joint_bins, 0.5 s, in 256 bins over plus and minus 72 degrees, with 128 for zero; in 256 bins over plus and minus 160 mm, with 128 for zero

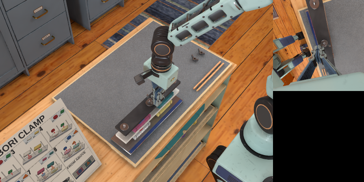R joints 30 16 50 127 -18 44 -58, 382 94 158, 1 0 -100, 100 0 1, 0. Torso joints 310. Base. Camera -1 648 1064, 40 -47 -79, -75 -66 0

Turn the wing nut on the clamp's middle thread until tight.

120 142 125 111 117 136 136 0 128 128 128 128
